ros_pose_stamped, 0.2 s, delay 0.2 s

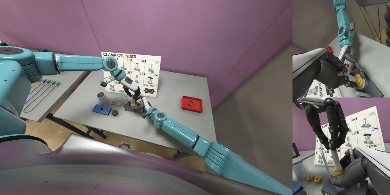R 423 183 75, 2 87 -50, 98 10 19, 32, tips 17 24 125, 21 67 125, 3 75 126. L 428 186 154, 0 1 -100, 1 100 1, 7, tips 15 -34 124, 24 -56 125, 7 -57 126. Base. Head 14 54. Camera 102 18 635, 57 14 -81, 25 -97 0
right_pose: {position: {x: 0.4233, y: 0.1832, z: 0.0748}, orientation: {x: -0.545, y: -0.673, z: -0.394, w: 0.308}}
right_gripper: {position: 0.0323}
right_thumb: {thumb_x: 0.0172, thumb_y: 0.0236, thumb_z: 0.1245}
right_index: {index_x: 0.0212, index_y: 0.0665, index_z: 0.1247}
right_middle: {middle_x: 0.0034, middle_y: 0.0752, middle_z: 0.1261}
left_pose: {position: {x: 0.4276, y: 0.1859, z: 0.1537}, orientation: {x: -0.004, y: -1.000, z: -0.006, w: 0.002}}
left_gripper: {position: 0.0075}
left_thumb: {thumb_x: 0.0153, thumb_y: -0.0340, thumb_z: 0.1240}
left_index: {index_x: 0.0235, index_y: -0.0560, index_z: 0.1253}
left_middle: {middle_x: 0.0067, middle_y: -0.0569, middle_z: 0.1256}
base: {forward: 0.0000, left: 0.0000, turn_left: 0.000}
head: {pan: 0.249, tilt: 0.948}

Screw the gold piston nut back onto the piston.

right_pose: {position: {x: 0.4234, y: 0.1828, z: 0.0744}, orientation: {x: -0.546, y: -0.672, z: -0.394, w: 0.308}}
right_gripper: {position: 0.0189}
right_thumb: {thumb_x: 0.0152, thumb_y: 0.0253, thumb_z: 0.1244}
right_index: {index_x: 0.0212, index_y: 0.0689, index_z: 0.1253}
right_middle: {middle_x: 0.0046, middle_y: 0.0701, middle_z: 0.1250}
left_pose: {position: {x: 0.4270, y: 0.1849, z: 0.1552}, orientation: {x: 0.265, y: -0.964, z: -0.002, w: -0.001}}
left_gripper: {position: 0.0000}
left_thumb: {thumb_x: 0.0171, thumb_y: -0.0488, thumb_z: 0.1188}
left_index: {index_x: 0.0221, index_y: -0.0499, index_z: 0.1231}
left_middle: {middle_x: 0.0059, middle_y: -0.0480, middle_z: 0.1213}
